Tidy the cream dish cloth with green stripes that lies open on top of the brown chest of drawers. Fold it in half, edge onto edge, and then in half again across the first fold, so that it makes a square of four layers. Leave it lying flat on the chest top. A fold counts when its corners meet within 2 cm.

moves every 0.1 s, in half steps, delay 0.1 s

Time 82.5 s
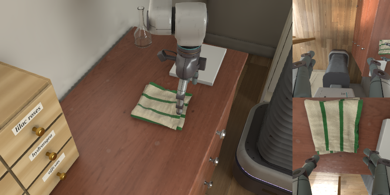C545 R525639395500600500537500593121t500431646i512569647m488568647e524572489 L600569337500600500411500546126t500575645i512426647m488426647e695520357

R514476499i500502500
R506490501
hold
hold
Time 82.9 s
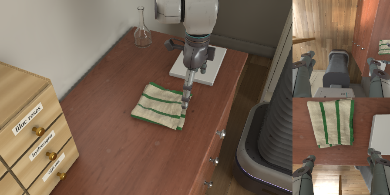C545 R528635395500600501539499592126t500425646i512574647m488574647e524571489 L600570337500600500411500546126t500575645i512426647m488426647e695520357

hold
hold
hold
hold
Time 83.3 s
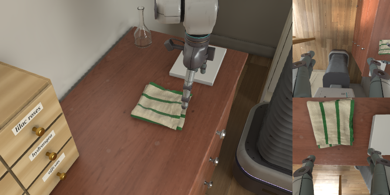C545 R528635395500600501539499592126t500425646i512574647m488574647e524571489 L600569337500600500411500546126t500575645i512426647m488426647e695520357

hold
hold
hold
hold
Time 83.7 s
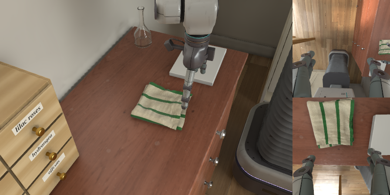C545 R528635395500600501539499592126t500425646i512574647m488574647e524571489 L600569337500600500411500546126t500575645i512426647m488426647e695520357

done
